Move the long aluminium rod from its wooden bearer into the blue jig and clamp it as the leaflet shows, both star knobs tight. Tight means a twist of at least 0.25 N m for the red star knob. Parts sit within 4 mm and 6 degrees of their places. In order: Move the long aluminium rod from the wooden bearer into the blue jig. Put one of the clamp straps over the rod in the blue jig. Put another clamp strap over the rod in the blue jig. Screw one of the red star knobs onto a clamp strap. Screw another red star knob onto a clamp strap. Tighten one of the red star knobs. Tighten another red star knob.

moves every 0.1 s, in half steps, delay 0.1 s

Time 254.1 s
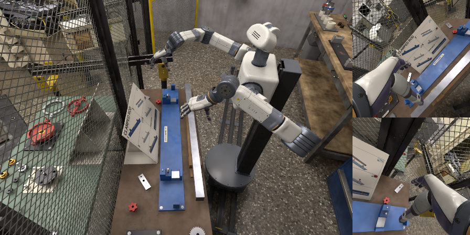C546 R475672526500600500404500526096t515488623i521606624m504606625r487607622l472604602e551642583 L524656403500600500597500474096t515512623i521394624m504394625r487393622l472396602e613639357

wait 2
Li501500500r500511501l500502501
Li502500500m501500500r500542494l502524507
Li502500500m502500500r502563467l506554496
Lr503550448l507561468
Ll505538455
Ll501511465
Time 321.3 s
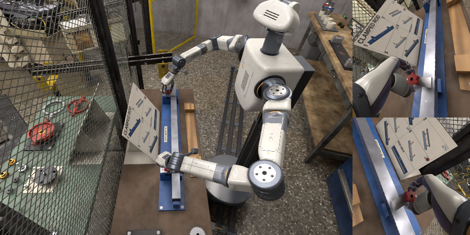C546 R487718524501600500419501442032t515525624i523572625m507572625r490542556l478542551e572655585 L492718374500600500554500416032t515476624i523430625m507430625r490458556l478459551e569638318

R501500503500560500500 L500500500500560500500
R501500503500560500500 L499500502500558500500e458508521
R501500503500560500500 L499500502500558500500
R501500503500560500500 L499500502500558500500
R501500503500560500500 L501500503500560500500
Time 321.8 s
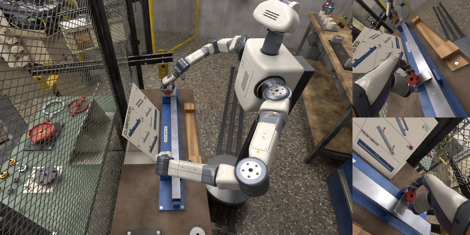C546 R487718524500600499401500490032t515526624i524572625m507572625r490542556l478542551e573661583 L492718374500600500504500400032t516476624i523430625m507430625r490457555l478458550e560641323

R501500503501560498500 L501500503500560500500
R502500504501558498500 L501500503500558500500
R502500504503558499500 L501500503498558499500e456500534
R502500504503558499500 L501498503498560499500
R502500504501560498500e468534457 L501498503500560500500
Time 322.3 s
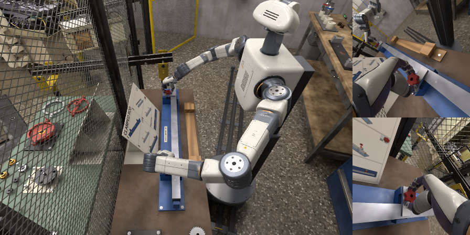C546 R487718524500600499409500541032t516526624i524572625m507572625r490542556l478542551e568673574 L492718374500600501454501411032t516477624i523430625m507430625r490457555l478458550e550644331

R502500504501560498500 L501500503500560500500
R504500505501558498500 L501500503497558501500
R504500505501558498500 L501498503497560501500t501457481m498521491
R504500505501558498500 L502498501500560500500
R503500499501556498500e447484479 L502498501500558500500e470492529
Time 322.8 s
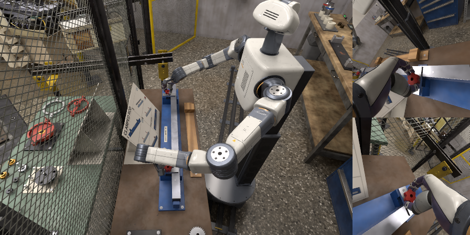C546 R487718524500600499442500581032t517525624i524572625m507572625r490542556l478542551e561682562 L492718374500600500416500446031t519477624i523429625m506431625r490457555l478458550e540644339

R503500499499554497500e419420516 L501500503498554499500t497457480m500519491
R505500503499552497500e413388526 L501498503497554501500
R507500504501544498500e436412512 L501498503500546500500t493458481
R507500504501532498500e460444501 L502498504500534500500t491459481m502518492
R507500504499524497500e475466499 L502498504499524502500
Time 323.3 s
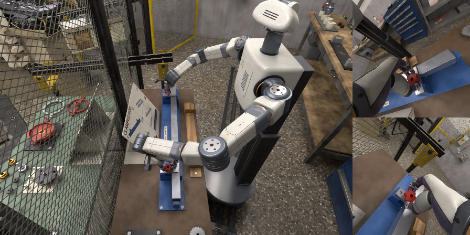C546 R486719524499600500484500599032t516526624i524572625m507572625r490542556l478542551e544666562 L492718374501600501401501489028t524475624i524431625m503433625r490457555l478458550e535642345

R507500504498520499500e480474497 L502498504499522502500
R505500503498520499500e483478497 L502498504499522502500t489459481i498522493
R505500503499520497500e484480495 L502498504499522502500
R505500503499520497500e484482495 L502498504497518501500t487459481
R507498504501520498500e487486494
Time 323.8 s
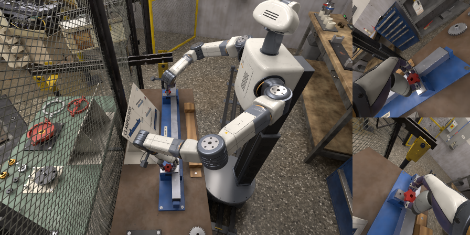C546 R486718524500600500503500600032t517525624i524572625m507572625r490542556l478542551e539660561 L492718374501600501400500507028t523475624i525432625m504433625r490457555l478458550e534642346

R503500502500496500500e502502501 L503498502500498500500i497519493
Re508508503
R503498502
L502498504
Li496517494m501520491
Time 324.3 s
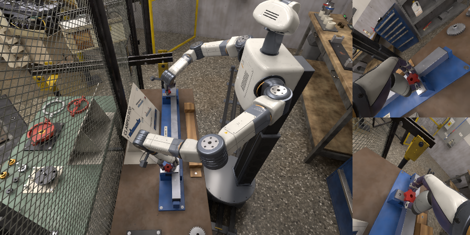C546 R486718524499600500506500600032t517525624i523572625m507571625r490542556l478542551e538659560 L492718374501600501400501507027t522475624i526433625m504432625r490457555l478458550e534642347

R503500502500502500500
R503498502500516500500e490488496
R503498502498526499500e482480491
R503498502498522499500
hold
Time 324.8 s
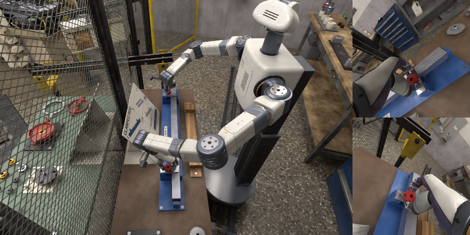C546 R486718524499600500518500598032t516525624i523572625m507572625r490542556l478542551e536657559 L492718374501600501400501507027t522475624i525433625m504432625r490457555l478458550e534642347

hold
R503498502500500500500t502541482m498480493r500501500
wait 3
Rt502535486i499481495m500483494
Rt500516496i500492498m500493498
Rt500499500i500501500m500501500
R503500502t500498500i499503500m500503500
Rt500496499i499505500m500505500
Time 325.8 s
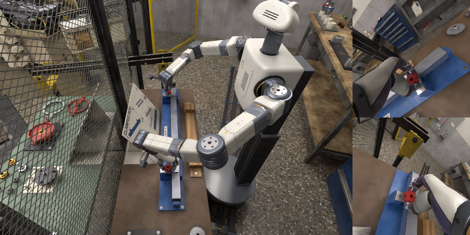C546 R486718524499600501520499598034t516523624i524572625m506572625r490543556l478542551e536657559 L492718374501600501400501507027t522475624i525433625m504432625r490457555l478458550e534642347

Rt499489499i500510500m500510500r500498503l500499503
Rt499489500i500506500m500506500r500497504
Rt499494500i501501500m500502500r500498506l501498506
Rt500500501l500499504
Rl500500503
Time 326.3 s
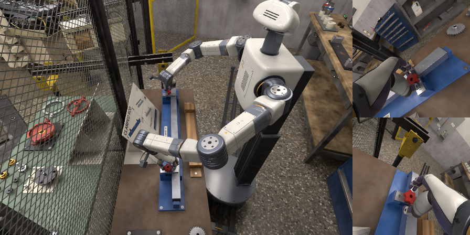C546 R487718524499600501520500598054t515512624i523581625m506581625r490540560l478540554e536657559 L492718374501600501400501507027t522475624i525433625m504432625r490457555l478458550e534642347

Rt500502500r500500502l500500502
Rr500500502
Rr500500502
Rr500500502l501500501
hold
hold
Rl500499501
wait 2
R503498502
hold
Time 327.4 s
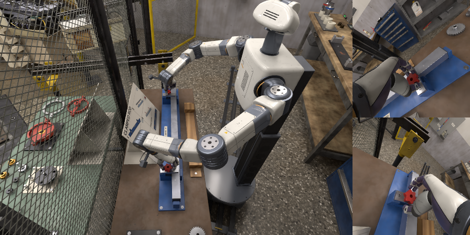C546 R486718524499600500520500598050t515514624i524579625m506580625r490540566l479539560e536657559 L492718374501600501400501507027t522475624i525433625m504432625r490457555l478458550e534642347

hold
hold
R505496515498498499500
R506492528
R497492531498500499500
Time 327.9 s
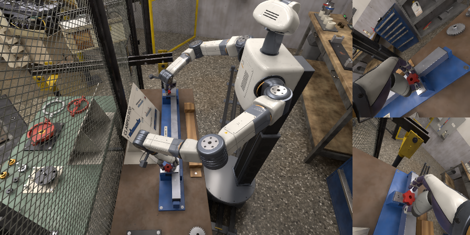C546 R487718526500600500519500598050t515514624i524579625m506580625r490540566l479539560e536656560 L492718374501600501400501508027t522475624i525433625m504432625r490457555l478458550e534642347

R483496527
R481498531t501506500
R488500538t502510500
R505500541t502512500
R518500539t499515500
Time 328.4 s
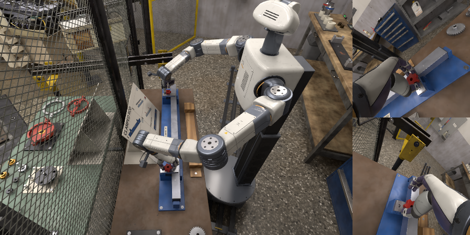C546 R484717532500600499519501598060t518505624i524579625m506580625r490540566l479539560e538655563 L492718374501600501400501507027t521475624i525433625m504432625r490457555l478458550e534642347

R531502529t495517500
R539502517t491515499e518492523
R543502499t489510499
R540504485t487501500
R523502474t492496500
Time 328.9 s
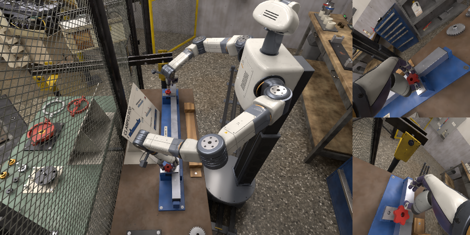C546 R491717536500600499520501598038t517526623i524579625m506580625r490540566l479539560e542653568 L492718374501600501400501507028t521475624i525433625m504432625r490457555l478458550e534642347

R510502469t493491501
R497500467t497491501
R487500471t500490501
R475500480t504488501
R467502484t507486501
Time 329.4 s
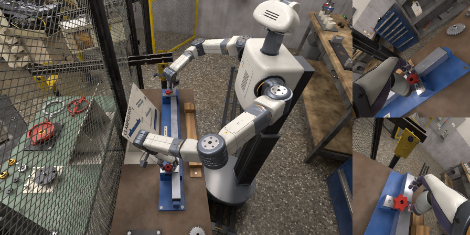C546 R492717529500600499519501598044t506520623i524579625m506580625r490540566l479539560e540655565 L492718374501600501400501507028t521475624i525433625m504432625r490457555l478458550e534642347

R473500483t509492501
R483498478t512496501e480496478
R494500482t508501501
Rt501504500
Rt499505500
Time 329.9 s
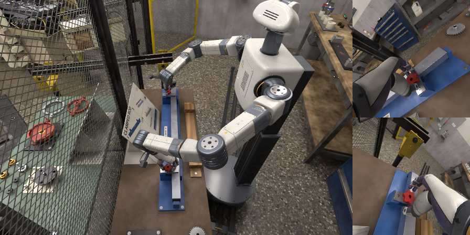C546 R487718524500600500519500598055t517510625i524579625m506580625r490540566l479539560e536655560 L492718374501600501400501507027t521475624i525433625m504432625r490457555l478458550e534642347

hold
Rt499502500
R502500501500478500500
R501500503500440500500
R501498503499410502500
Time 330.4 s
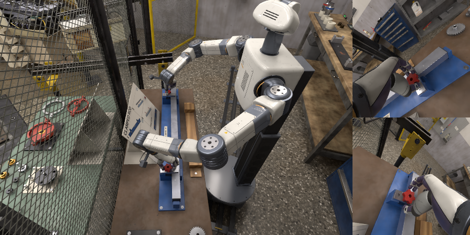C546 R487718524500600500508500600050t515514624i524579625m506580625r490540566l479539560e536655560 L492718374501600501400501507027t521475624i525433625m504432625r490457555l478458550e534642347

R502498504499400502500e538462557
R503498502499396502500
R503500502500396500500
R502500501500420500500
R502498501499458502500
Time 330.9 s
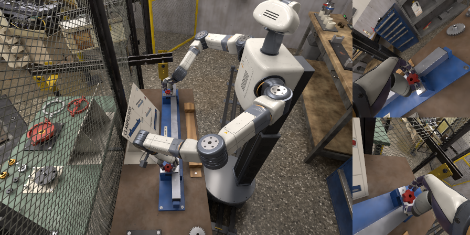C546 R487718524501600500428501570050t515514624i524579625m506580625r490540566l479539560e546647574 L492718374501600501400501507028t521475624i525433625m504432625r490457555l478458550e534642347

hold
hold
hold
R501502503500504500500t500504500i499498500m500498500
Rt501516497i499492499m500492498r500500498l500501498
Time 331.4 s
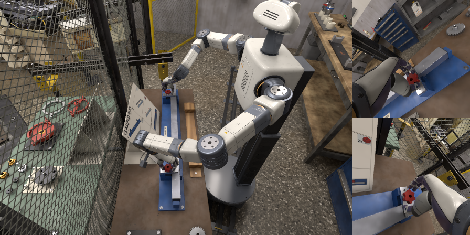C546 R487717524500600500421500561050t515514624i524579625m506580625r490540566l479539560e550646577 L492718374501600501400501507028t521475624i525433625m504432625r490457555l478458550e534642347

R502500501500504500500t500505500i500495500m501495500r500500501l501500500
Rt500503500i500496500m501496500r500500501
Rt500499501i500500501m500501501l500500501
Rt501517496i499492498m499492498r500500498l500500499
Rt503533489i498484496m499485495r500500497l500500497
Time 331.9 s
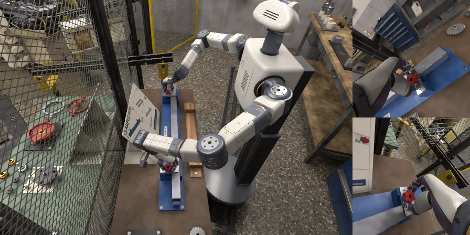C546 R487717524500600500423500563037t515522624i523574626m506574625r490540566l479539560e549646577 L492718374501600501400501507028t521475624i525433625m504432625r490457555l478458550e534642347

R501500503500504500500t504540483i498479494m499480493 Li497517495
R501500503500522500500r500500497l501500497e484502488
R502500504500544500500t505540482i498477493m500478492r500500497
R502500504500556500500l501501498
R502500504500560500500r500500497l500500498
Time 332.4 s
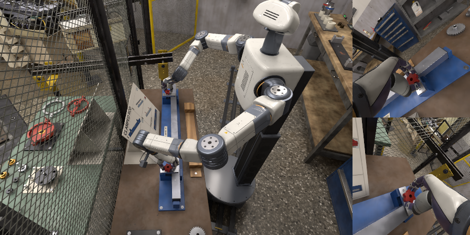C546 R487718524500600500437500577032t512525624i524571625m507573625r491540561l479539555e546647574 L492718374501600501400501507027t521475624i525433625m504432625r490457555l478458550e534642347

R504500505500560500500t509541482i497479494l500500498e469516467
R505500503501558498500
R507500504501546498500t513541481i497481494m497477491r499501498l500501498
R507500504501532498500
R507500504500522500500t517541481m497476490
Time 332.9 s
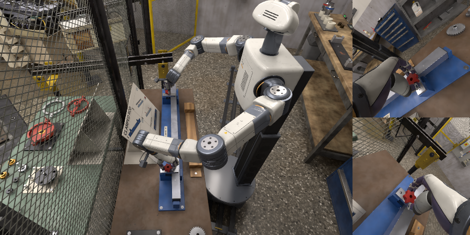C546 R486718524500600500477500597031t507525623i524569625m508574625r490540558l479540552e539651566 L492718374501600501400501508027t521475624i525433625m504432625r490457555l478458550e534642347

R505500503500520500500i497481494m498479492r500501499l500501499
R502500504500522500500
R501500503498522499500t516541481i496479493r500501499l500501499
R501498503498522499500
R502498504500522500500t519541481i494479493m501483493r500501499
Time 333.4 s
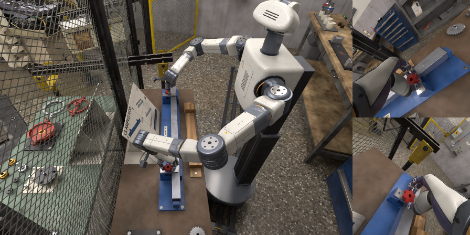C546 R487718524500600500494500600027t508527623i527569625m505569624r490542557l478541551e538654563 L492718374501600501400501507027t521475624i525433625m504432625r490457555l478458550e534642347

R501500503500494500500 L501498503500500500500
R501500503t520541480i494478493r500501499
hold
hold
R499500502t519541480i495477492
L499500502500500500500
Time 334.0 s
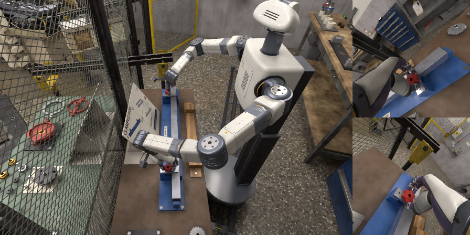C546 R487718524500600500492500600028t510526623i525570625m506569624r490543556l478542551e538654563 L492718374501600501400501506028t521475624i525433625m504432625r490457555l478458550e533642347

hold
hold
hold
Rt513527491i496485496m500490496 Lt496474491i498510497m501513495
Rt502505499i499497499m500498499 Lt498496499i500502499m500503499
Rt500498500i500502500m500502500 Lt500502500i500498500m500498500
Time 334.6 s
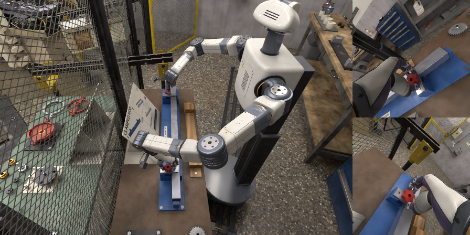C546 R488718524500600500491500600029t511526624i525571625m506569624r490543556l478542551e538654563 L492718374502600502400502505028t521475624i525432625m504431625r490457555l478458550e533642347

Rt500496500i500504500m500504500 Lt499504500i500497500m500496500
Rt502491500i500508500m500508500r500499501l500499501 L500500500t497508500i499493500m500492500r500501502l500501501
Rt504489500i499509500m500511501r500497503 L500500500t495511500i499489500m501489500l501503503
Rt504492501i499503500m500505501r500498506l501498505 Lt495507500i499492500m502495500r500501505l500501504
Rt503498501 Lt496502500i499497500r500501504l501502504
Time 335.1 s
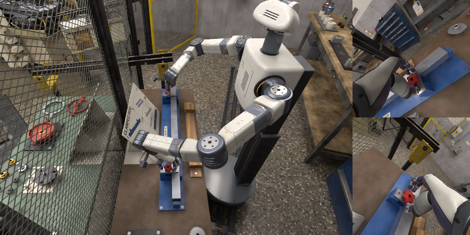C546 R487718524500600500493500600050t512515624i525580625m506579625r490540558l478541552e538654563 L492718374502600501400501506049t518485624i525422625m504421626r490458557l478460552e533642347

R500492500t502492500i499507500m500508500r500500503l500499503 L500492500t498507500i499492500m501493500r500501507l501501505
R500472500t501491500i499510500m500511500r500500502l500500502 L502470501499502502500t499510500i499490500m501490500
R503446502r500500502e494460513 L506446499r500500504l500499503
R512426507r500500502l500500502e491430518 L513426494l500500502
R525418516r500500502e501416529 L527418486t500501500
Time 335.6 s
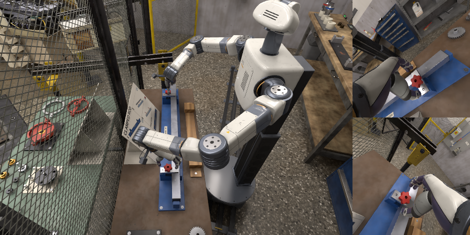C546 R488710524500600500493500600069t515505624i524589625m506589625r490540563l478539557e537651564 L492710374501600501400501507069t515495624i523411625m506411626r490459565l479461559e534639345

R544420527500500500500r500500502l500500502e518412539 L545420476e538452451
R559430534r500500502e533416546 L560430469e548448445
R560440535e539428543 L562440468e551456449
R554452531l501500501 L555450473
R541464525e532454527 L542464479e524490477
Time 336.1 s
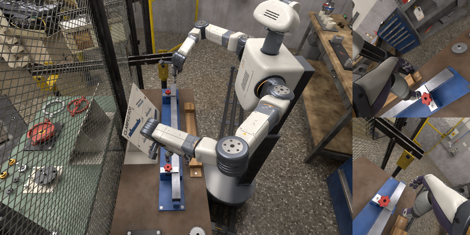C546 R500692532499600500492500600070t515504624i524589625m506590625r490540566l478539559e543630574 L505692367500600501400500507070t515496624i523411625m507411625r490459566l479461559e544628333

R526476519 L526476485
Re510474506 L512490491e511486490
R503500502 Le504488498
hold
hold
